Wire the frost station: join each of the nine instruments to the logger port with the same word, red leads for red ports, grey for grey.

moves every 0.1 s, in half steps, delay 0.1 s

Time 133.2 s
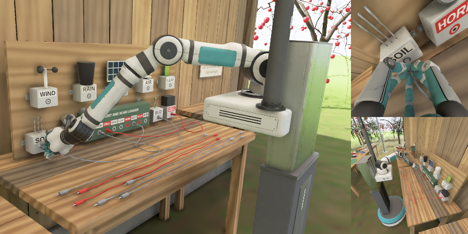C515 R373615543432551552541586470014t500486641i514498646m510513643r490512643l487497645e486512522

R558450460498464473500t500494504i507496501m502504502r498504503l493497501
R556442464495452473500t500494505m502504503r497505504l493497502
R556442467494446474500t500495503m502503502
R556448464492446475500t500497502l497498501
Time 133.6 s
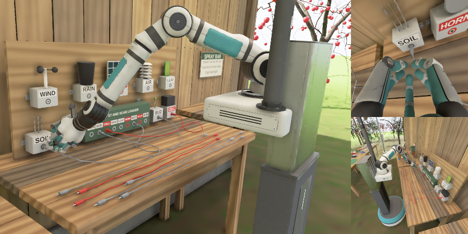C515 R385604533430564531563576485025t500480645i520494646m512517646r488517646l480494646e493488522

R559460459494446474500i501499500
R562470456495446473500
R563482453499446470500t500499500r500501500
R561492455501446470500m500501500
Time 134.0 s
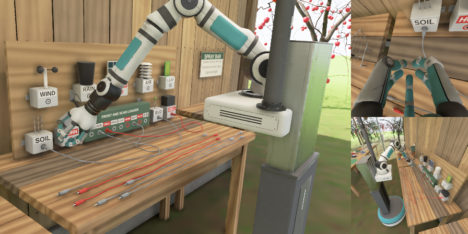C515 R397597523438578502578562511028t500478646i521493646m513518646r487518647l478493646e501471528

R557498456501448470500
R555504457506450469500
R551510455510450471500
R547514453513450471500
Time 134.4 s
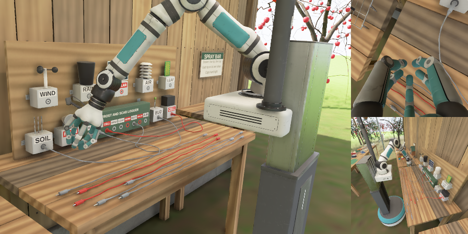C515 R410598512459590485579543544029t500477646i522493646m513519646r487518647l478493646e505467529

R540524451515452472500
R530534449517454473500
R519546451512464480500
R508550457507476486500
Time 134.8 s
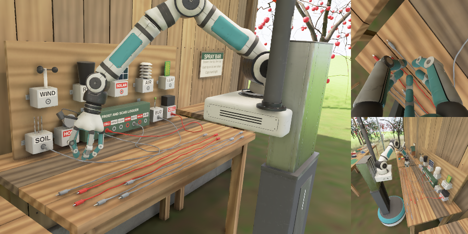C515 R418605501484598485565521573029t500477646i522493646m513519646r487518647l478493646e502472524

R500542469505486493500
R496530480
R498516491
R500506497
